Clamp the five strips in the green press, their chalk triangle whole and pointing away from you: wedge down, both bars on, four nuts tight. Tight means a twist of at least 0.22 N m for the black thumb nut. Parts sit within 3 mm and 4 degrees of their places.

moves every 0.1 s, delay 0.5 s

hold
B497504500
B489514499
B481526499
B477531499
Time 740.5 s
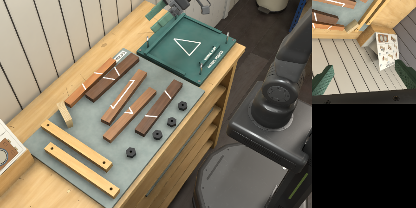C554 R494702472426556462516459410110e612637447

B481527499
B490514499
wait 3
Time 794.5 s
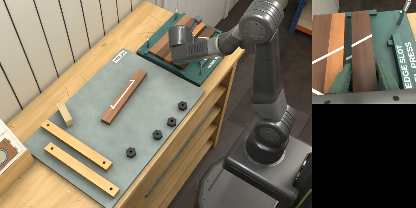C554 R542785531536576554582502443045e574682454

R496498503504500506500
R495499504
R493500505
R492500505
hold
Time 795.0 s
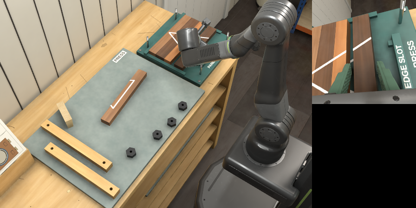C554 R542782531522573564579525444045e582680450

R498500501
hold
hold
R502488498499500498500
R504474496497499495500
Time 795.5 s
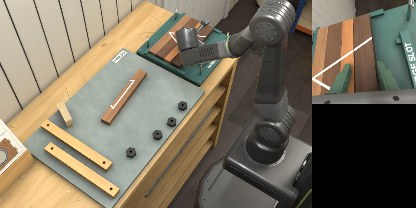C554 R538782533521573565579527445045e580680451

R500462492494495492500
R493458489492489489508
R482469482494479490500
R473485476497470494500
R468496472499466497500
R466500471499465499500
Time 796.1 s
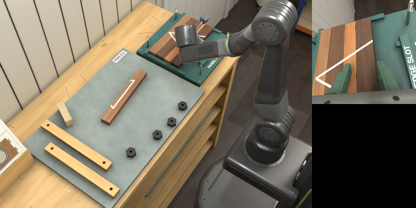C554 R539775532524574563581521445045e584679448

R465503470498464499500
R465503469498464499500
R466503469499464500500
R466504468499464500500
R466503467499464499500
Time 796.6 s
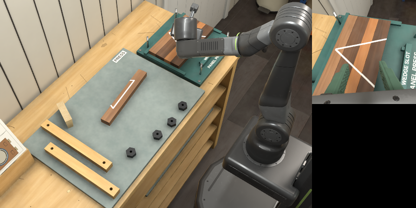C554 R526764520503576565599506488053e594677440

R467503467499464499500
R469503468499465499500
R470503469500467499500
R472503470500468499500
R474503470500469499500
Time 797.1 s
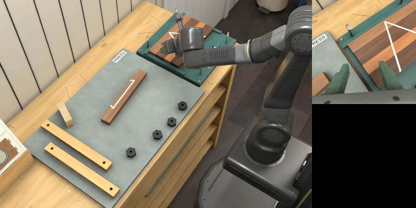C554 R508766504465578552586505551053e600676437

R474502470500469499500
R474502468501467498500
R473502467501465498500
R472503465501464499500
R473503465500464499500
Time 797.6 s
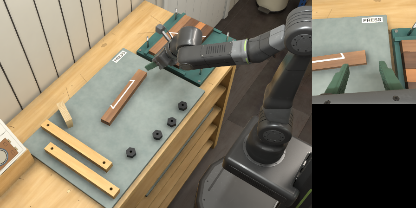C554 R492767488443579523541504591053e597676438

R474503466501464499500
R474503466501464499500
R475503466501464499500
R476502468501465500500
R479502471501467500500
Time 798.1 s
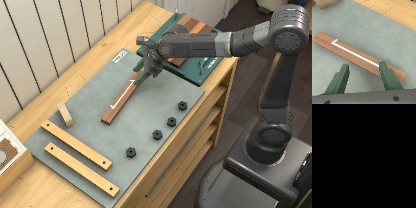C554 R477769470442580488481501598053e584678441

R484502477501474500500
R489501484500482500500
R495499492500491500500
hold
hold
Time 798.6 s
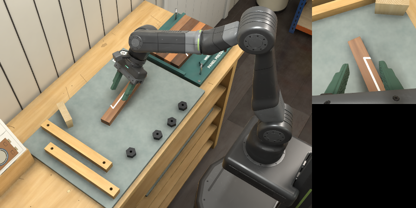C554 R463770453462582457425500567053e563685445

hold
hold
hold
R502499500
hold
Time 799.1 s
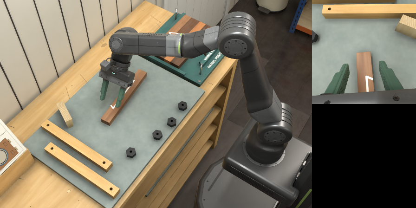C554 R459771447473582450412500548053e557688445

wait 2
R498508492497500502500
R494517485494499503500
R493525485494500503500
R495528490496500503500
R498526495
R501521498
R501511500
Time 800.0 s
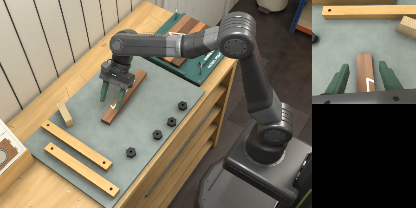C554 R458774444471579447412500548053e555689445

R502503500
hold
R501499500500500500472
hold
hold
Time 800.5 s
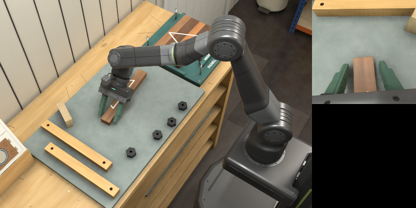C554 R456786441469577444412500548053e550692446

hold
hold
hold
hold
hold
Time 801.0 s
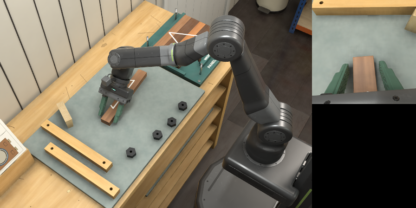C554 R456786441469577444412500548047e550692446

R501487500
R502474500
R503462501
R505458504
R516460512
R528466521500501500500
R539479530
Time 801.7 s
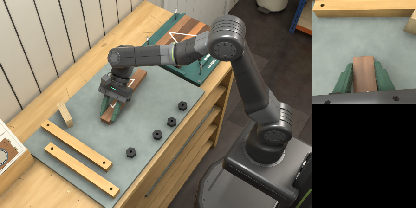C554 R456782441469577444412500548036e552691446

R546491536500501500500
R550499538500501499500
R551499539501501499500
R551500539501501499500
R551500538501501500500
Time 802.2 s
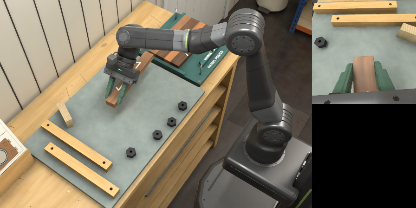C554 R467764449468576444413499549036e565684446

R550500538501501500500
R550500539501501499500
R550500539501502499500
R550500539
R550501538500501499500
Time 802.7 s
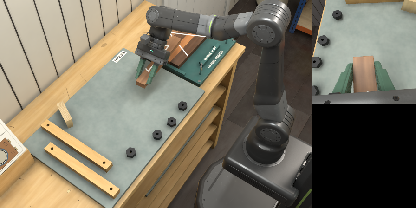C554 R493763469466576445414499551036e580680449

R547506536500501499500
R537517529
R526528521
R514531511501500499500
R506527504
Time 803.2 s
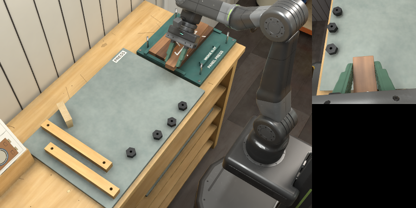C554 R519764490465576446416500554036e589679452

R502516501
R501505500
hold
hold
hold
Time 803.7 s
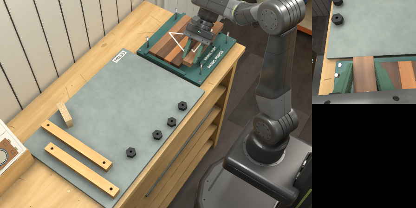C554 R531776499465576446416500554036e587681460

hold
hold
R499500499
hold
R500499499
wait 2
R501504500502500499500
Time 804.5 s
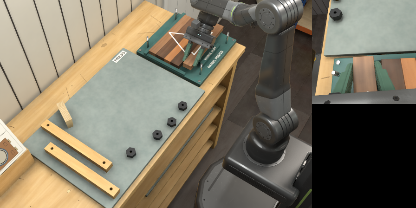C554 R531778500465577446416500554036e587681461

R501508500
R501508500502501499500
R500506501
R499504501501500499500
R499504501
R500504500502500499500
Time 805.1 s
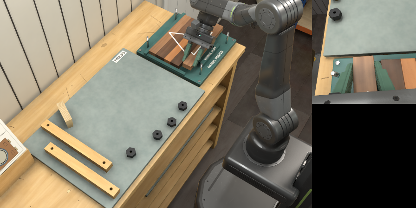C554 R531779500465577447416500554036e586681461

R500505499
R500505498
R499505497
R499503498
R500501498500500500500
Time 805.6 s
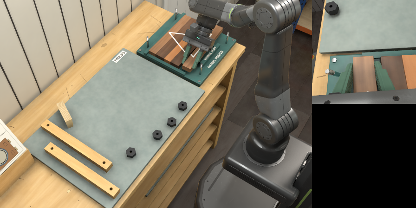C554 R531782500466578448416500555036e585681462

R501500499499500501500
R501500499498500501500
hold
R501500500499500501500
hold
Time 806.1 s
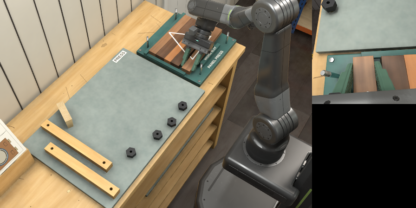C554 R530785500466579449416500555036e584682463

R501500500
hold
hold
hold
R501500499500500500510
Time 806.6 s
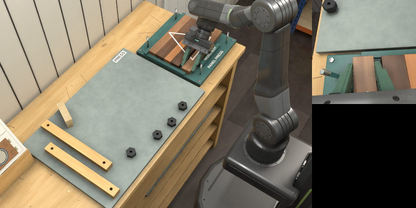C554 R531785500464577446416500555036e584682465

R501499499500500500504
hold
R501496499
R500492499
R500487499
R500485499
R501490500
R501496500
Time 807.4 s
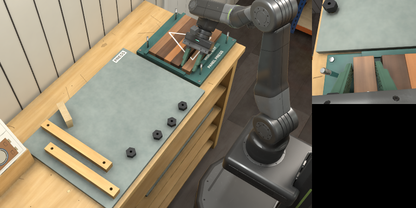C554 R531785500465577446416500555040e584682464

hold
hold
R500487499
R498474498500501500500
R486466491500507500500
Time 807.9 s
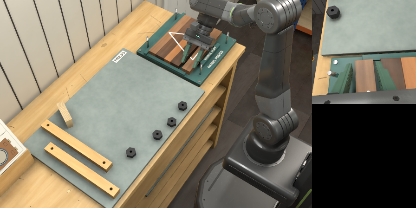C554 R531780500465577447416500555040e586681462

R472467484500514500500
R457479475500521500500
R446493471500527500500
R441501468500530500500
R442503469500530500500
R443503470500530501500
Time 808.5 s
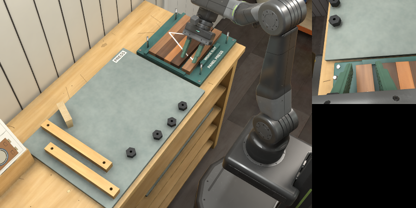C554 R527769498461577449421500561040e590679454

R445502471501529501500
R450502473501527500500
R455502476500524500500
R460502479500522501500
R464502480500520501500
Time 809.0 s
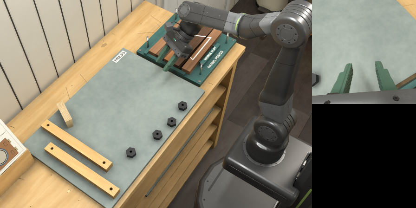C554 R498766483442577474459501591040e594677442

R466501481500518501500
R466501482500518501500
R465501480500519501500
R462502478500521501500
R456502475500525500500
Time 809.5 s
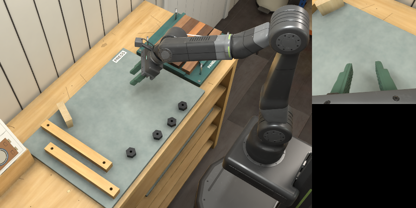C554 R474767470437578502503500600040e585678438

R450502472500528500500
R449502471500529501500
R451501472500528501500
R456501474500525501500
R462501477500522501500
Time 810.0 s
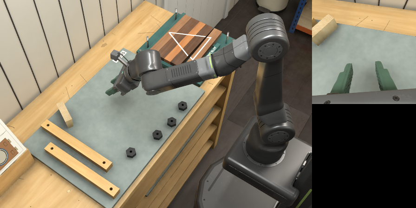C554 R454768459442578524538500592040e566683433

R470500481500518501500
R477499486500514501500
R488499492500508501500
hold
hold
